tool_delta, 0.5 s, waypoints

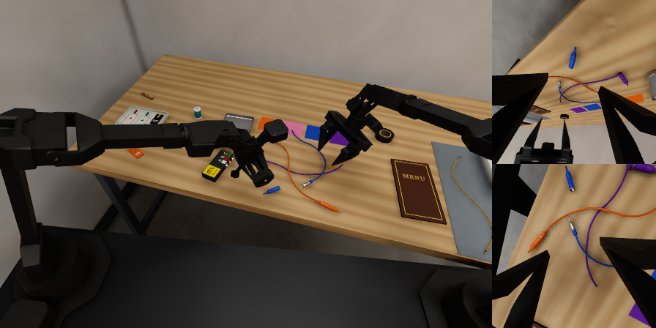R 239 571 539, -37 91 -17, -40 0 92, 66. L 44 568 472, 39 89 23, -41 -6 91, 66. Camera 1504, 0 75 66, 100 0 0

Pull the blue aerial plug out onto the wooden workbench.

R502499491500500500499 L500501491500501500500
